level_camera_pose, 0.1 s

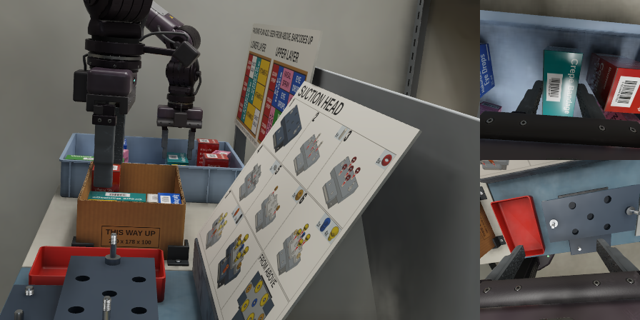R -145 189 761, 0 100 0, 8 0 -100, 110. L -130 346 1567, 0 100 1, 99 0 15, 52. Base. Camera 409, 2 22 98, 100 -9 0
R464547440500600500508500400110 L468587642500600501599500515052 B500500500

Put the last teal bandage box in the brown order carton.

L467584642500600501599500515047
